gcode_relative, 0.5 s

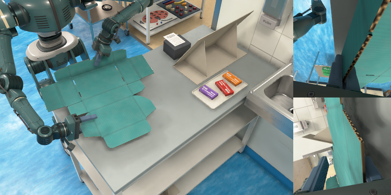R 614 -110 933, 10 97 -24, -3 -24 -97, 51. L 348 71 996, -9 -46 -88, 98 -18 0, 3. Base. Camera 1345 -377 1888, -54 41 -73, 61 79 -1

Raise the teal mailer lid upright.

T1 G91 G1 X0.9 Y3.2 Z5.6 A10.1 B-2.1 C-0.2 S12.7
T2 G91 G1 X-1.9 Y0.8 Z-12.4 A-0.6 B-2.4 C-0.6 S0.0
